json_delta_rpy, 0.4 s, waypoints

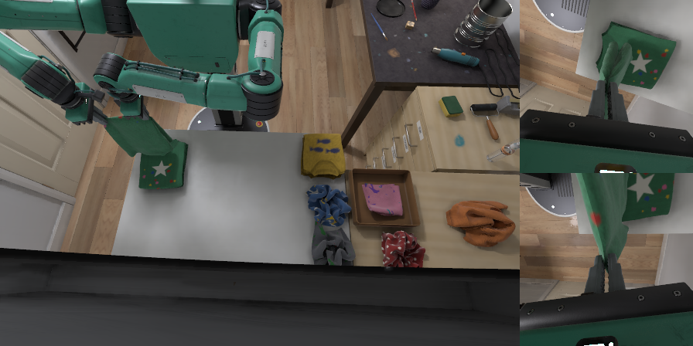R 426 -267 280, -12 5 -99, 98 16 -11, 6. L 403 -133 281, -10 -9 -99, 98 15 -11, 6. Base. Camera 866 277 970, -37 -3 -93, -5 100 -1

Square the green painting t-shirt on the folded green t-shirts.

{"right": {"position": {"x": -21.7, "y": 27.2, "z": 28.5}, "rotation": {"roll": 0.3, "pitch": -4.1, "yaw": -0.9}, "grip": 0.04}, "left": {"position": {"x": -19.6, "y": 28.2, "z": 28.1}, "rotation": {"roll": 0.8, "pitch": -4.1, "yaw": -0.8}, "grip": 0.03}, "base": {"forward": -0.1, "left": -0.3, "turn_left": 0.0}}
